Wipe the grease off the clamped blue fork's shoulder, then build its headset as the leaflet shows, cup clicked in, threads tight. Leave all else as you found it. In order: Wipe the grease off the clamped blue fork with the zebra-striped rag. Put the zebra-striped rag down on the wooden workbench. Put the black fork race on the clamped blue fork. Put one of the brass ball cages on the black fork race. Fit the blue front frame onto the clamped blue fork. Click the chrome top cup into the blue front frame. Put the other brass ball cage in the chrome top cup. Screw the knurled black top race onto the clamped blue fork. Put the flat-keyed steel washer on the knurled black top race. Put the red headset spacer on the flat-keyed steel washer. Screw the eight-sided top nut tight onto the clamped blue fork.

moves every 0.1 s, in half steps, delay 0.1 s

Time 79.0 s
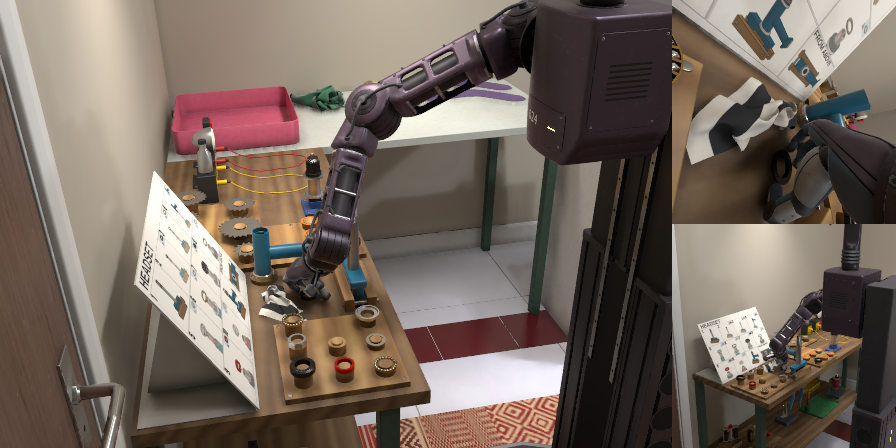C527 R481687538521594528418501558026t513512591i513566592m505536562r492533556l482533550e515596551

Rt501509500i501489500
Rt499498500i500498499
Rt500500498i501496497m500500498r500501498l500500498
Rt500501498i501497497m500500497r500500497
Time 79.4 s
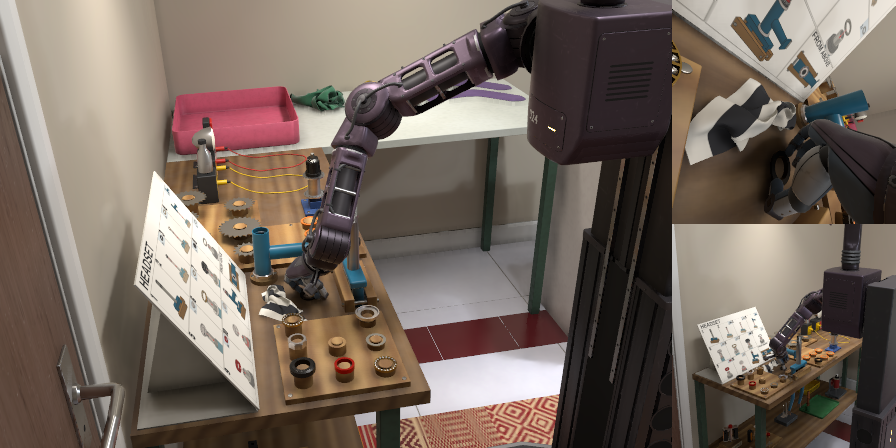C527 R481687538521594528418501558020t513515592i514560592m505536562r492533556l482533550e515595551

Rt501505499i501496499
Rt501505499m500500497r500500498l501500498
Rt501505499i501494499m500500497r500500498
Rt501506498i501492498r500500498l501500498
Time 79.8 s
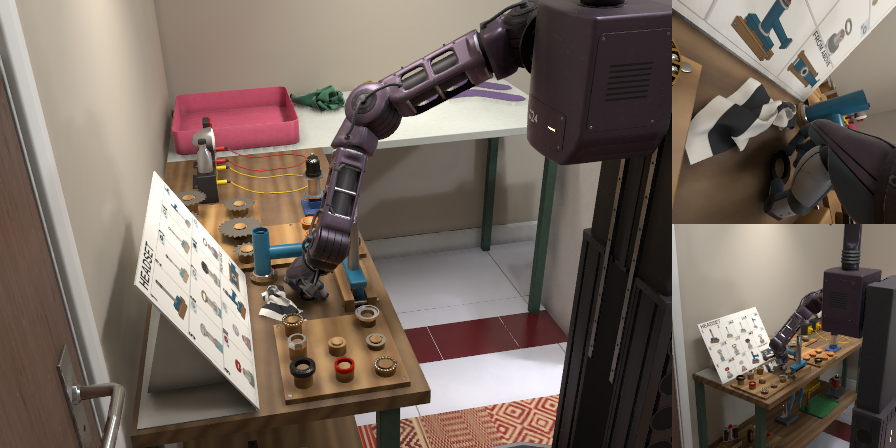C527 R481687538521594528418501558020t513516591i514560591m505537559r492534553l482533548e515596551

Rt500507498m500500497r500500498l500500498
hold
Ri501491497m500500498r500500498l500500498
hold
Rm500501498r500501498l500501498
R502502499
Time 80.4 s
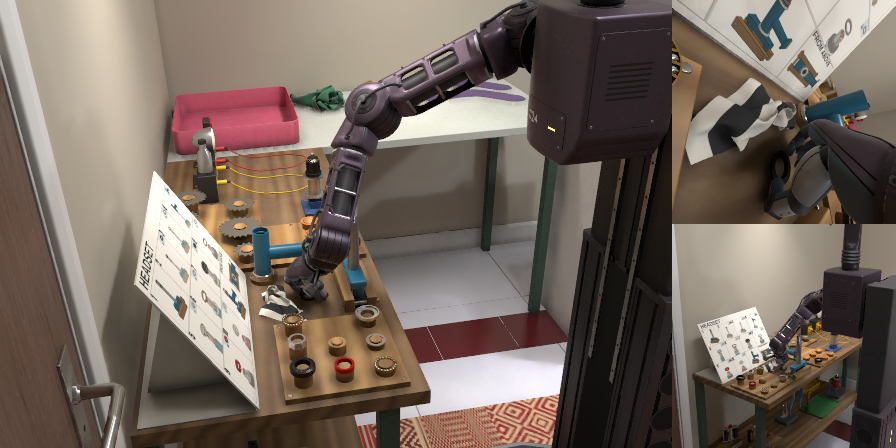C527 R481687538521594528418501558020t513516591i514561592m505537554r492534549l482533544e515596551

R502500499
R502498499
R502496499m500500499r499501499l500501499
R502494499
R502490499
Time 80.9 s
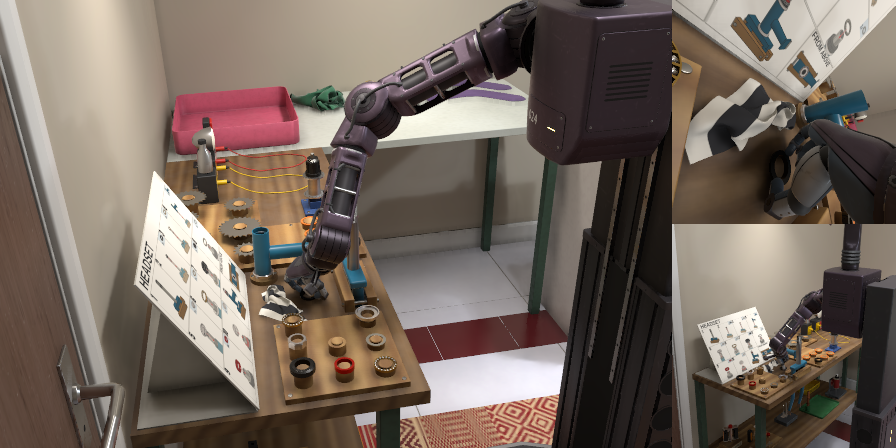C527 R481686538521594528418501558020t514516591i514560592m505538553r492535548l482534543e515595552

R500488497
R500484497
R502484499
R502484499
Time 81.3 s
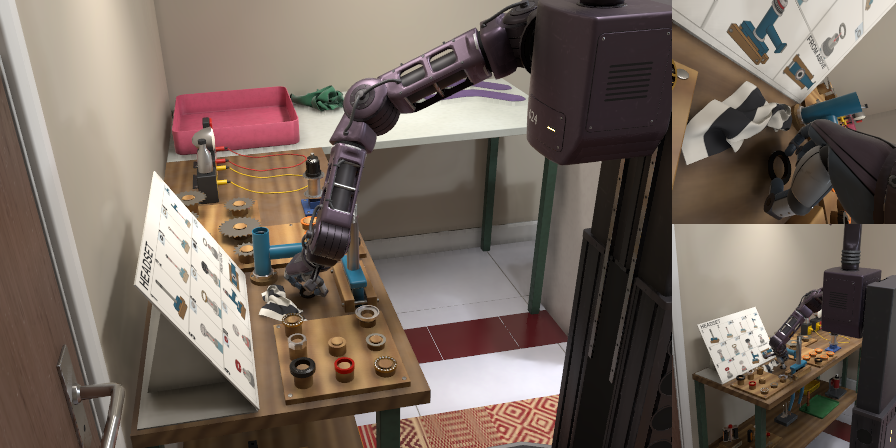C527 R481684538521594527418501557020t514516591i514560592m505538552r491535547l482535543e515594553

R502488499
hold
hold
hold
